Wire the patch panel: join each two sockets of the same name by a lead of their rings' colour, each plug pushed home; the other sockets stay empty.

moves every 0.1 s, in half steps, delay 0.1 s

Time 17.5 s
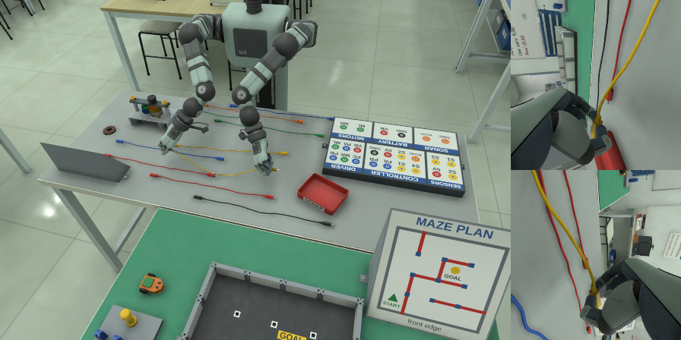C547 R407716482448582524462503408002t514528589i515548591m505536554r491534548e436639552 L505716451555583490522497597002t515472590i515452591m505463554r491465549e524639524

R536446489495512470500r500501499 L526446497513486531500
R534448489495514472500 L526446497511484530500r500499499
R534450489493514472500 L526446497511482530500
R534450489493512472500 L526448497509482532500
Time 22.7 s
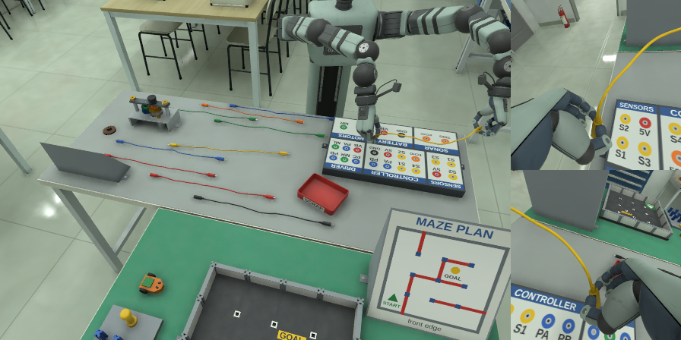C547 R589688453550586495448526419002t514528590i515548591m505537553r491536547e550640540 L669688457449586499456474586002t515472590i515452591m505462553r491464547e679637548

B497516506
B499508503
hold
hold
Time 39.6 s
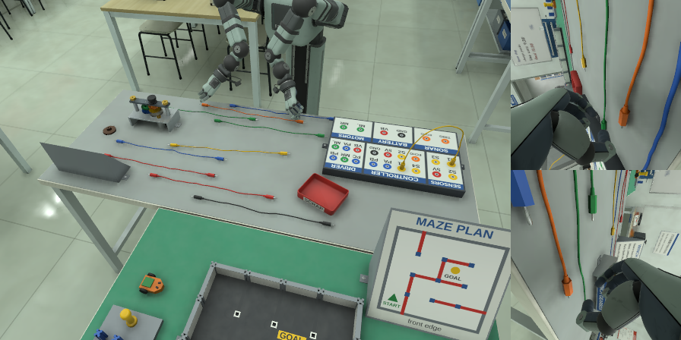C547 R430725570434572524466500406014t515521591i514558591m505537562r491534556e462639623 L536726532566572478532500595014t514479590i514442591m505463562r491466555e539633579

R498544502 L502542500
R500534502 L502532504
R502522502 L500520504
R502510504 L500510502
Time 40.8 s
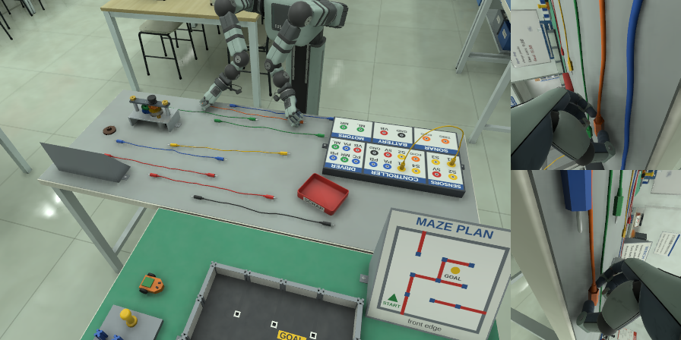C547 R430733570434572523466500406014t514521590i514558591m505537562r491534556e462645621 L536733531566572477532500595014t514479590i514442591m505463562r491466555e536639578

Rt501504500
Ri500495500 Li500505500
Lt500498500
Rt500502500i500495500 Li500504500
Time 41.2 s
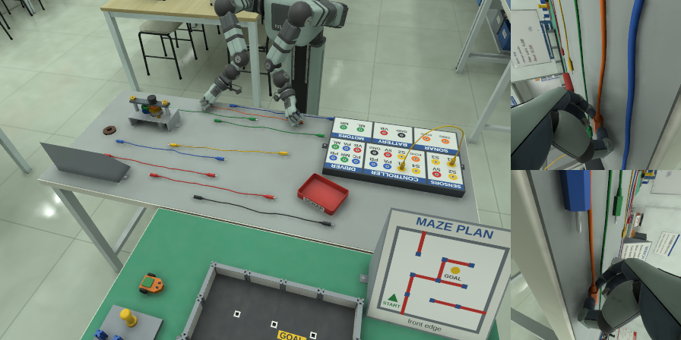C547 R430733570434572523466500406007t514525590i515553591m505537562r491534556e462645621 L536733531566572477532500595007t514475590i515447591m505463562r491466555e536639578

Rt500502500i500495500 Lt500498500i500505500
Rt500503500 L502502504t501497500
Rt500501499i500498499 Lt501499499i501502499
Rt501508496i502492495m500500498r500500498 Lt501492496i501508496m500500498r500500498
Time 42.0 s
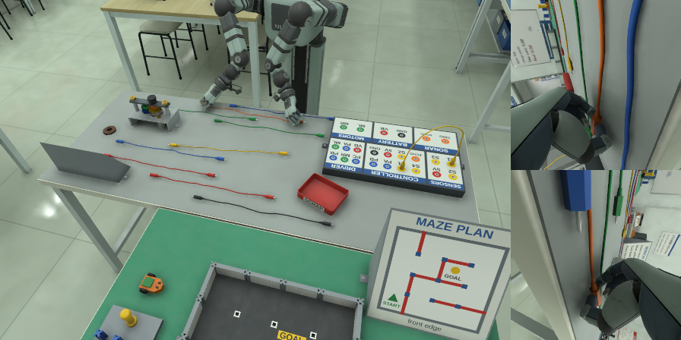C547 R430733570434572524466500406002t515529589i516548590m505537559r491534553e462645621 L536733531566572477532500595001t515471589i516451590m505463559r491466553e536639578

R508464500t502513494i503487493m500500497r500500498 L492462504t501487494i502513493m500500497r500500498
R512448498498502498500t501508496i502491495r500500498 L490448506500500504500t501492496i502509495r500500498
R512438492498506488500t500505498i501493497m500500498r500500498 L490438504507498514500t500495498i500507497m500500498r500500498
R509436486495510478500m500500498r500500498e477464525 L492436500513496525500t501495498m500500498r500499498
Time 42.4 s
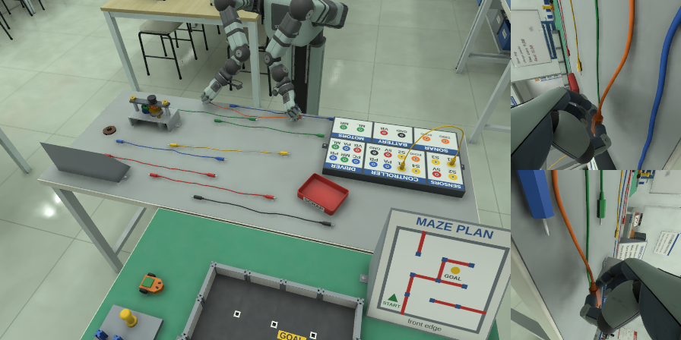C547 R432724569437574524464500407002t515528590i516548591m505537556r491534550e462637624 L534724532563575479532499595001t514471589i518451591m505463556r491466550e540630580

R507442482493512472500m500500498r500501498 L492442496515496531500i499507496m500500498r500499498
R503450482493514472500m500500498r500501498 L494452496515496531500t501494497m500500498r500499498
R503454482493514472500 L496454496515494531500
R503454482493514472500 L496454496513494533500
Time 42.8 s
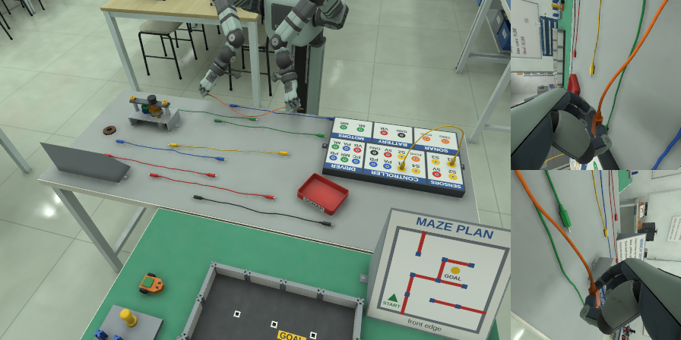C547 R434713565456586525456503410002t515528590i515548592m505537553r491535548e457632629 L532714531545589491529495596002t515472590i515452591m505463553r491465548e558618579

R501454484491514472500t501507497i501494496m500501499r500501499 L496454498513494533500e584480493
R501454484489514472500 L496454498513494533500e582488493
R501454484489514472500 L496454498515492533500
R503456482489514472500 L494454496513492533500
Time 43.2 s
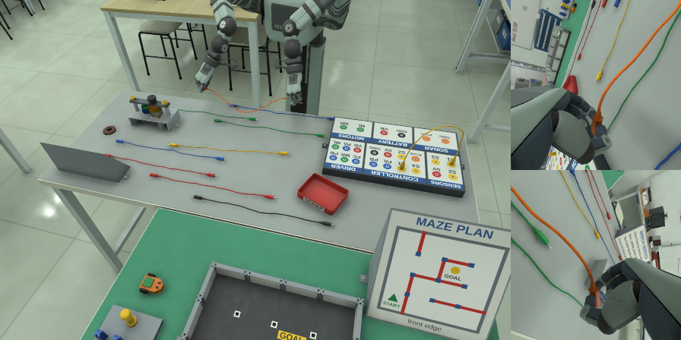C547 R434705561473594522449506414003t515528590i515548591m505538552r491536547e455629632 L531706531526597500526493596002t515472590i515452591m505463553r491465548e571615578

R503456482489516472500 L494456496513492531500
R503456484487516475500 L494456496513492531500
R501456484487516475500 L496456498511492534500
R501456484487516475500 L496456498511492534500
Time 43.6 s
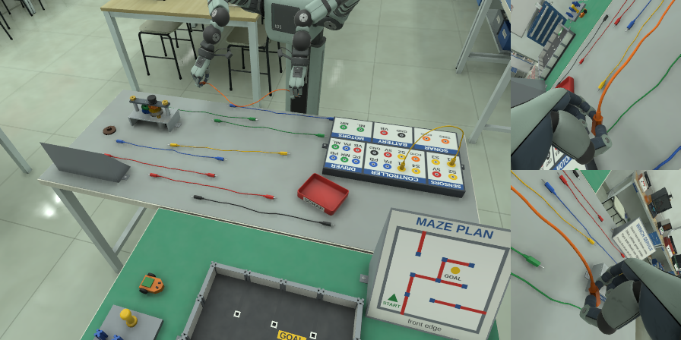C547 R436696557494599515441509420003t515528590i515548591m505538552r491536547e453628634 L529697530502599512523488597002t515472590i515452591m505463553r491465548e586614578

R503458482485516475500 L494458496511492534500
R505464478483516475500 L492462494511492530500
R507478468483518473500 L488476494509492526500
R506492458483518473500 L484490493507494520500
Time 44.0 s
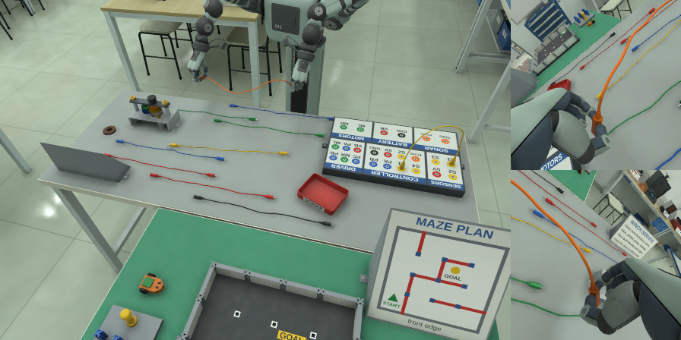C547 R437688551514599504434512426003t515528590i515548591m505538552r491536547e451627635 L527688529479596519520485597002t515472590i515452591m505463553r491465548e598617579

R508500454483518475500 L482500489507496518500
R508500454481518475500t501508496i502493496 L484500489505496516500
R510500454481520475500t500507497i501494497 L484498491505494516500
R510500458481520477500 L484498493505494516500
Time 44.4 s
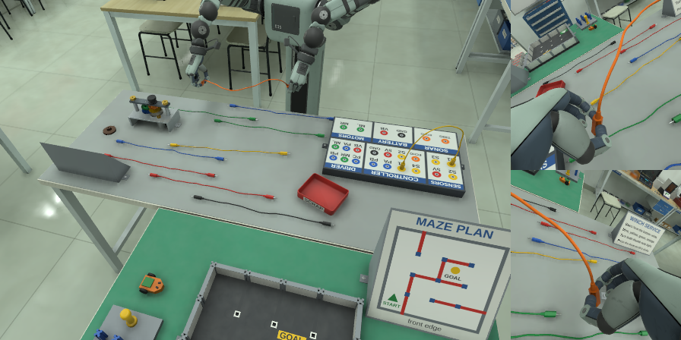C547 R439688540532594488427516434002t515528590i516548591m505538552r491536547e452633632 L523688526466591522519483597002t515472590i515452591m505463553r491465548e600620577

R509500466483516483500 L486498495504496512500
R505500476488510489500 L490498496502498510500
R502500488492506492500
hold
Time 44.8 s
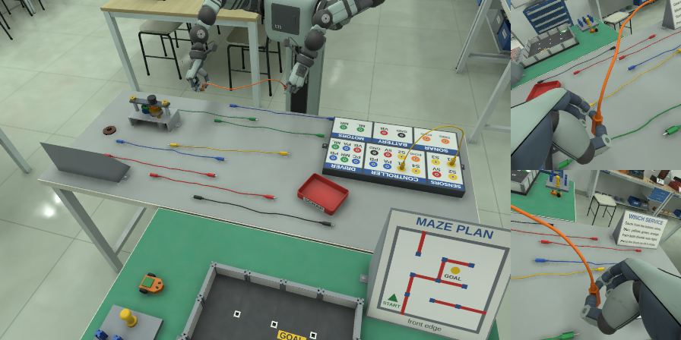C547 R441688533540588475423518439002t514528590i515548591m505538552r491536547e453638628 L520688525458588524518482597002t515472590i515452591m505463553r491465548e601623575

hold
R500498506 L498498502
hold
hold
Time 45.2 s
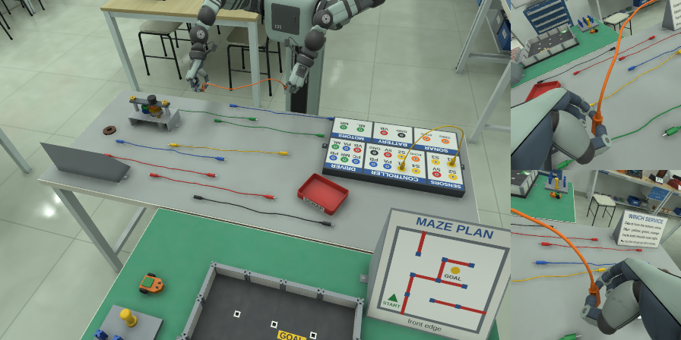C547 R441688532541587474422518440002t514528590i515548591m505538552r491536547e453638628 L520688525458588524518482597002t515472590i515452591m505463553r491465548e602623575

B501505505
B502515514
B504526525
B505536535
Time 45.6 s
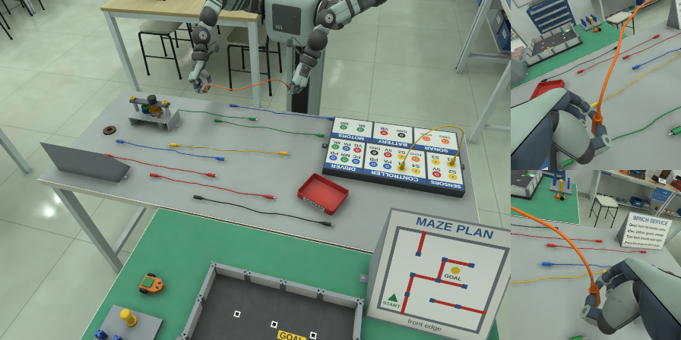C547 R449688526542587475425518437002t514528590i515548591m505538552r491536547e458638622 L528688521458588522514482597002t515472590i515452591m505463553r491465548e609623574

B506544544
B506552551
B506557557
B506561560
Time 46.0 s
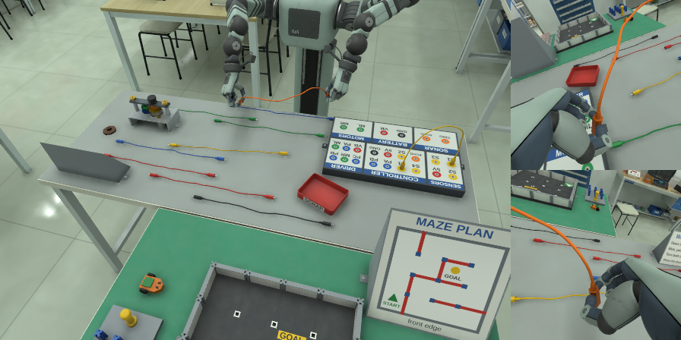C547 R489688501545587482434518427002t514528590i515548591m505538552r491536547e484638598 L568688507455588516500482598002t515472590i515452591m505463553r491465548e640623572

B507563562
L502498504 B507564562
B507562561
B506558557
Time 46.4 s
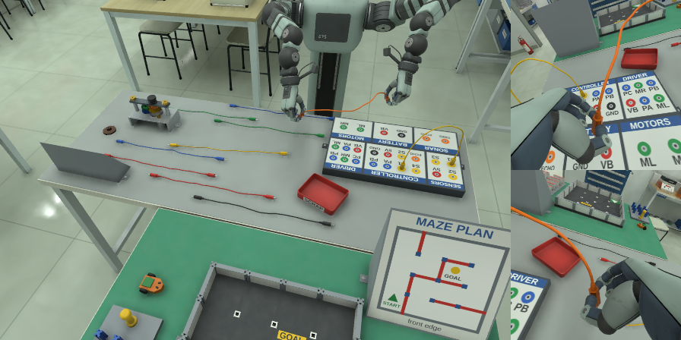C547 R544688478547588490448518416002t514528590i515548591m505538552r491536547e520638573 L620688499452587508482482597002t515472590i515452591m505463553r491465548e679623576

B506551551
B505544544
B504536536
B503526526
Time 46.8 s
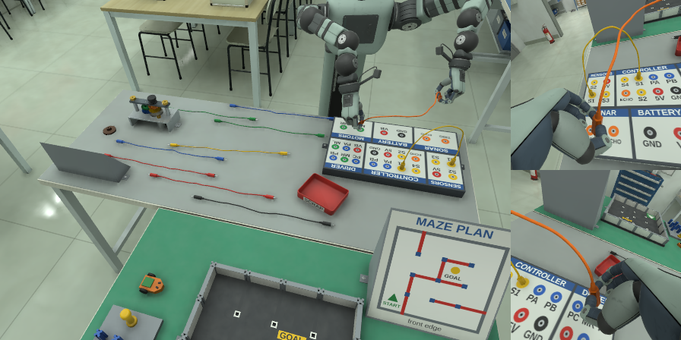C547 R586688469548588496460518410002t514528590i515548591m505538552r491536547e549638559 L659688500451587501470482594002t515472590i515452591m505463553r491465548e706623583

B502515516
hold
hold
hold
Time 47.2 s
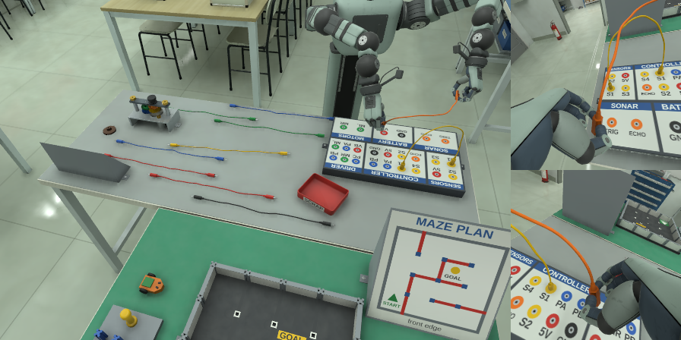C547 R594688468548588498463518409002t514528590i515548591m505538552r491536547e556638557 L667688500451587500467482593002t515472590i515452591m505463553r491465548e712623585

hold
hold
hold
hold
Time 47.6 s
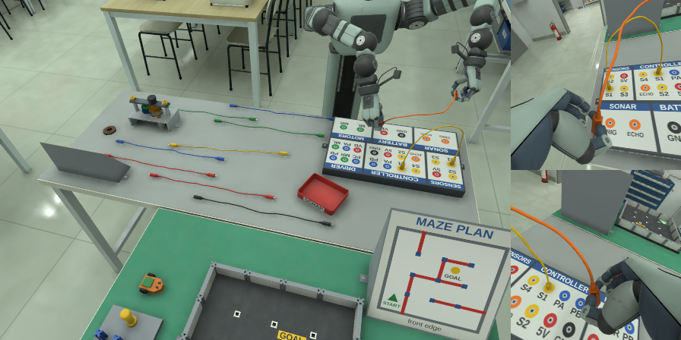C547 R594688468548588498463518409002t514528590i515548591m505538552r491536547e556638557 L666688500452587500467482593002t515472590i515452591m505463553r491465548e712623585

hold
hold
hold
hold
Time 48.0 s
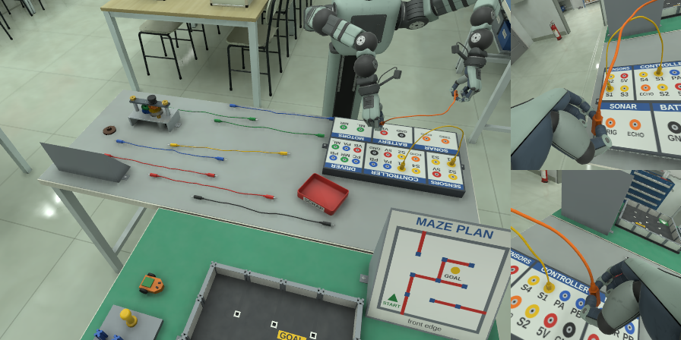C547 R594688468548587498463518409002t514528590i515548591m505538552r491536547e556638557 L666688500452588500467482593002t515472590i515452591m505463553r491465548e712623585

Lt499494498m500499499r500499499
hold
R510500504498502496500t501506497 L492498498498498502500
R532500503494506490500 L484498493496496508500
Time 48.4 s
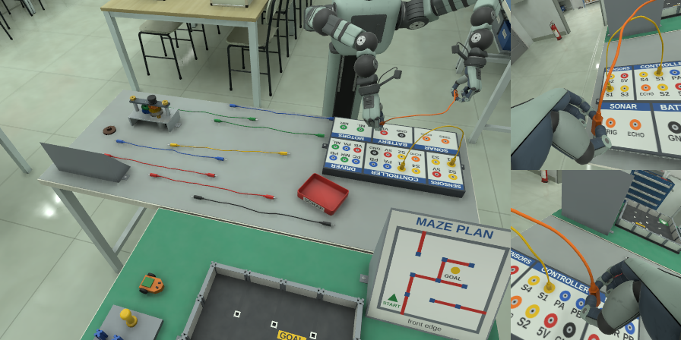C547 R594688468549587497463518409002t514528590i515548591m505538552r491536547e556638557 L666688500452587500467482593002t514472590i515452591m505462552r491464547e712623585

R556500502489510482500 L471500487493492514500
R576500499487514477500 L463500483489490518500
R586506498485514473500 L459506480487488521500
R586516498483514473500 L459518480485486523500
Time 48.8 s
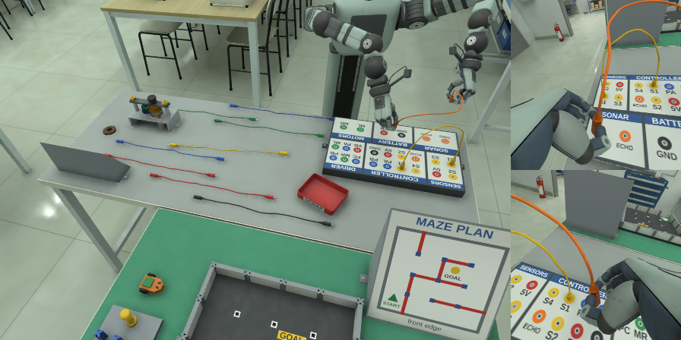C547 R607688466559580487458516411003t515528590i515548591m505538552r491536547e556640556 L660688497443582492463484592002t514472590i515452591m505462552r491464547e712625583

R576528499483514475500 L461532482483486525500
R570542499483514475500 L465544483481486527500
R564556499481512477500 L469558485479486525500
R558570500477510483500 L471572487477486521500
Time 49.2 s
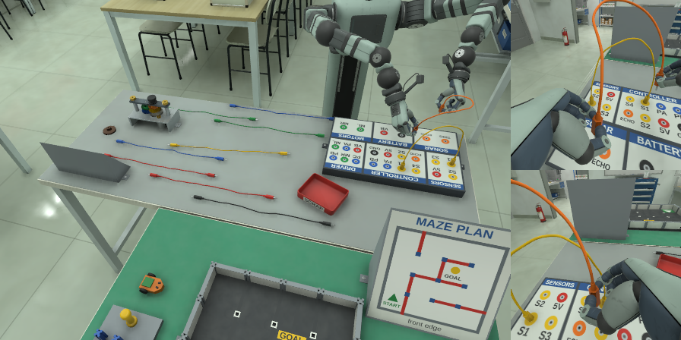C547 R624695465570565471452513413003t515528590i515548591m505538552r491536547e559647554 L652696492431568476457487589002t514472590i515452591m505462552r491464547e714632579

R540576500476508491500 L478578491474490511500
R520576503478504499500t501507497i501493496 L488576496476494501500t502493497i502508496
R504562504482502505500 L496562500482498495500t501494497i501507496
R498544504486500507500 L498544502486500495500i501507496
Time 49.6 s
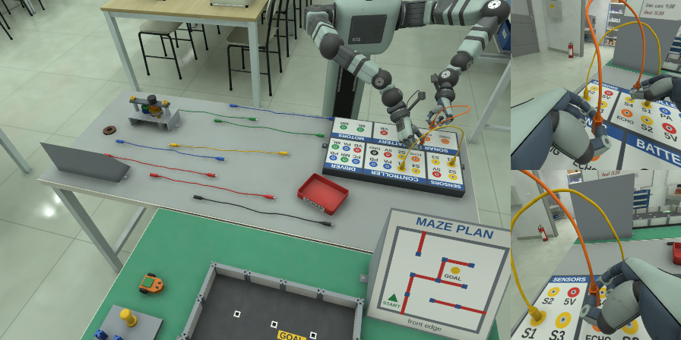C547 R632710464571557458448502414002t515528590i515548591m505538552r491536547e563659552 L648712490429559462452499588002t514472590i516452591m505462552r491464547e714645572

R498524502490500504500 L498526502492500494500
R498508502 L498510502496500498500
hold
hold
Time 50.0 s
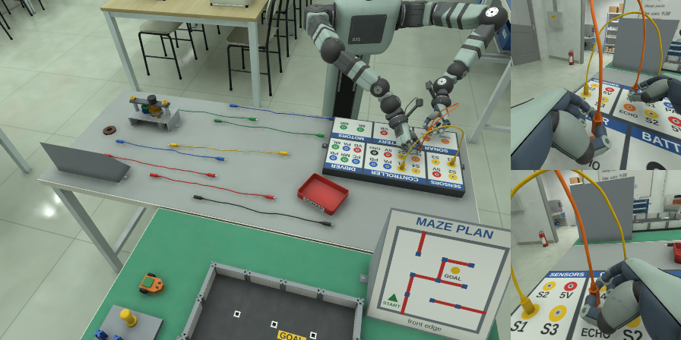C547 R632715464569556455448496415002t515528590i515548591m505538552r491536547e565663552 L648717489430558459452505588002t514472590i515452591m505462552r491464547e713649570

hold
hold
hold
hold
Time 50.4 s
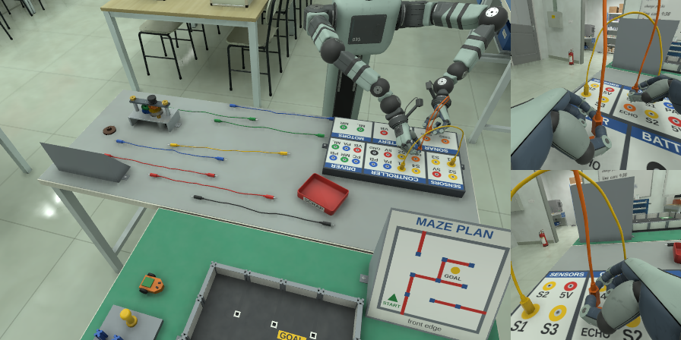C547 R632715464569556455448496415002t515528590i515548591m505538552r491536547e565663552 L648717489430558459452505588002t514472590i515452591m505462552r491464547e713650570

hold
hold
R498508502500500502500 L498506502504500498500
R496516502498500504500 L500516502508500498500
R498518502 L500516502508500500500
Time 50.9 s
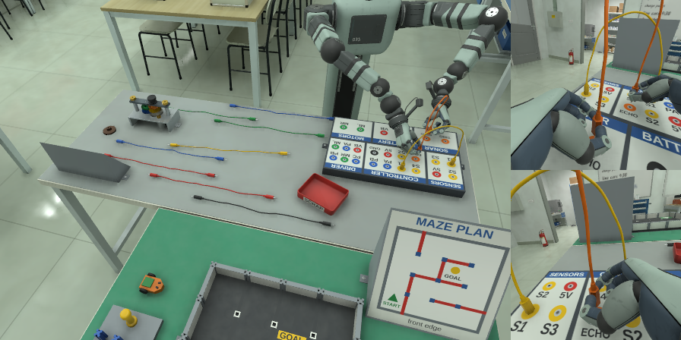C547 R632716464569557455448496415002t515528590i515548591m505538552r491536547e565664552 L648717490430559459452504588002t514472590i515452591m505462552r491464547e713650570

R496510502 L498510502504500500500
R498508504 L498508502
R496510504 L498510502
R498512502 L498512502
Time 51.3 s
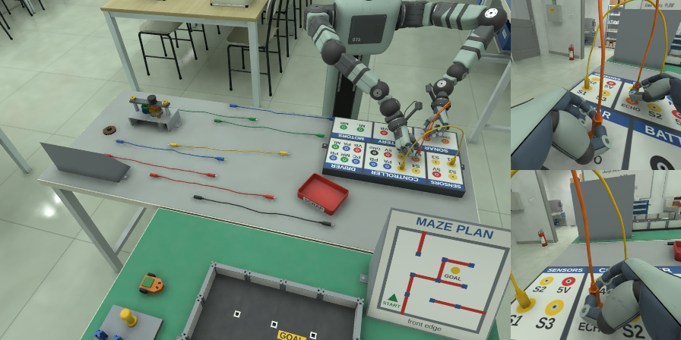C547 R632719464568557455448494415003t515528590i515548591m505538552r491536547e566666552 L649721490431561461452501588002t514472590i515452591m505462552r491464547e712650569

R498512502 L498514502
R498512502t501508496i502492496 Lt501492497i502508496
Rt500510495i502491495 Lt501490496i502510495
R500504502t500512495i502489494 Lt501488495i502511493
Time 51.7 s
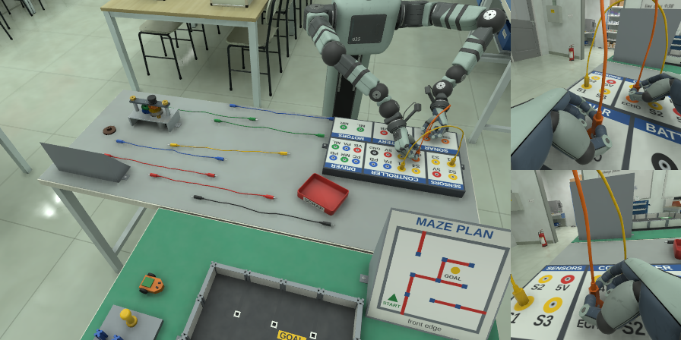C547 R632721464568557455448494415002t516528590i515548591m505538552r491536547e566667552 L648722490431560461452501588002t515472590i516452591m505462552r491464547e711651568

Rt500513494i502488493 Lt501487494i502512492
Rt501515492i502486491 Lt501485493i502514491
Lt501485492i502515490
hold
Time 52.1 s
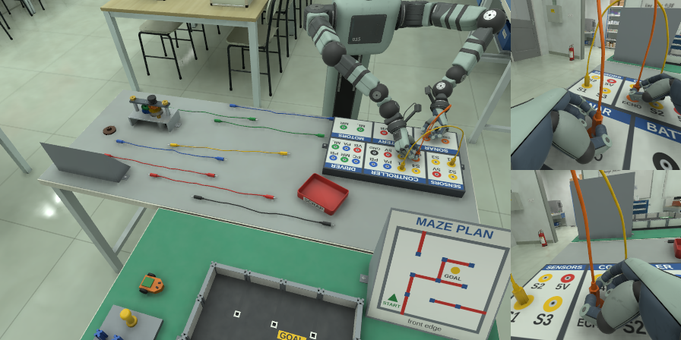C547 R632721463568557455448494415002t516529589i515548591m505538552r491536547e567667552 L649722489431560461452502588002t515472590i515452591m505462552r491464547e711651568

hold
hold
hold
hold
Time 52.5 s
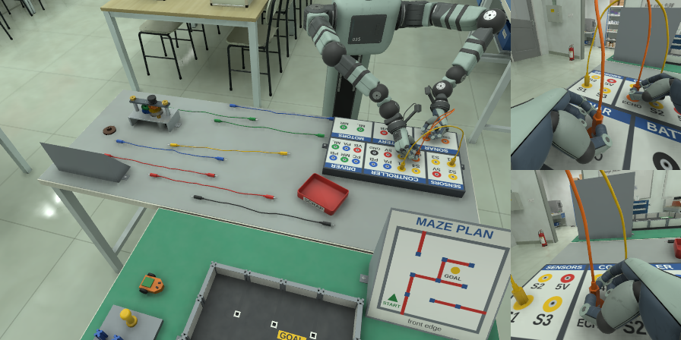C547 R632721463568557454448494415002t516529589i515548591m505538552r491536547e567667552 L649722489431560461452501588002t516471590i516452591m505462552r491464547e711651568

hold
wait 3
R498504506501502514500 L498506504498500490500
R500506506501502526500 L498508506495500482500
R500508506505502528500 L498510506501500478500e486496489
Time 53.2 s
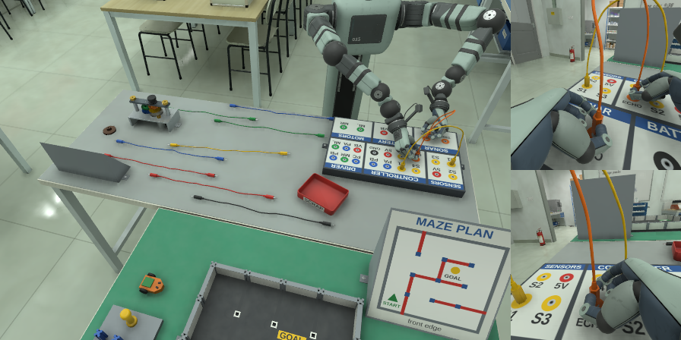C547 R632721464563563454448489415002t517529589i515548591m505538552r491536547e569666553 L649722490434563459452506588001t516471589i516452591m505462552r491464547e710651568

R498512506509502526500 L500514506509498476500
R498514506513504523500 L500516504513498475500
R498516506513504521500 L500518504513498477500
R498520506506500508500t497514493i503485490 L502522506508500492500
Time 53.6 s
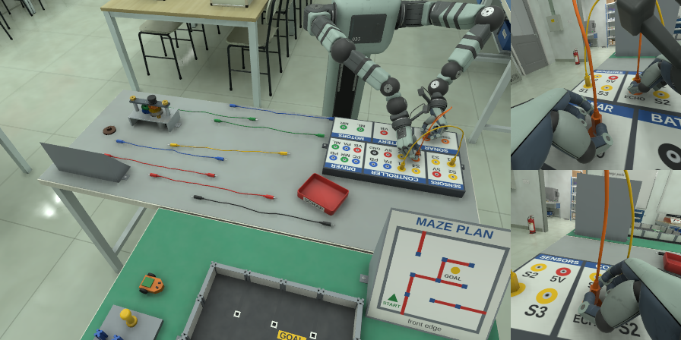C547 R631722464551575457448487416001t519529589i515548591m505538552r491536547e577665554 L649723490445575463452509587001t517471589i516452591m505462552r491464547e706647565

R498524506498498494500 L502528506500500506500
R496526506498498492500 L502530506498500508500
R498524504 L502528506
R496520506502500500500
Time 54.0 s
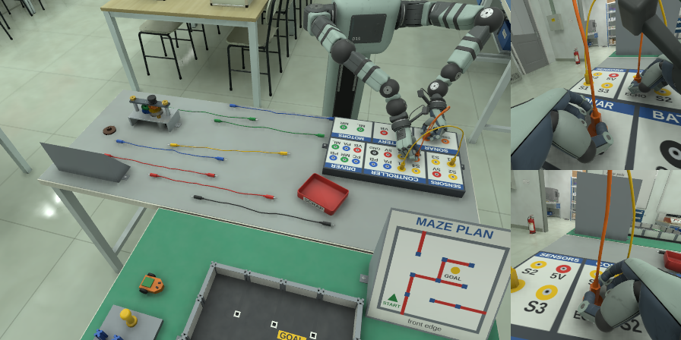C547 R631724464554572456448487415001t519530589i516549591m505538552r491536547e575667554 L649725490442572461452509587001t518471588i517452591m505462552r491464547e707649565

hold
R498520504
hold
hold
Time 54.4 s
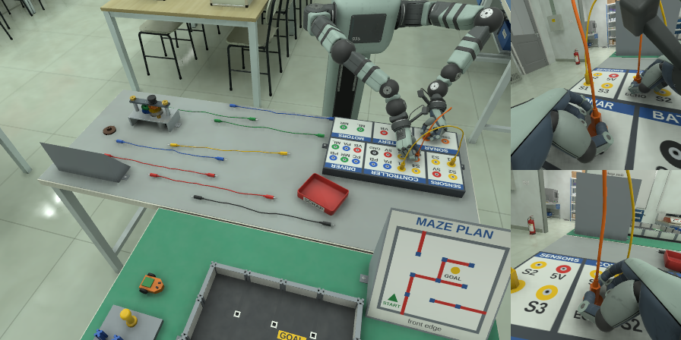C547 R631724464554572455448487416001t519530589i516549591m505538552r491536547e576667554 L649725490442572461452509587001t518471588i517452591m505462552r491464547e707649565

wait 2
R496508504t498510495i502487492 L502508506t499489495i501512493
R496498506t498503499i500495498 L502498506t499496499i500504498
R496496506t500499500i501500500 L500496506t500501500i499500500
R496496506i501500500 L502494506t500500499i499500500
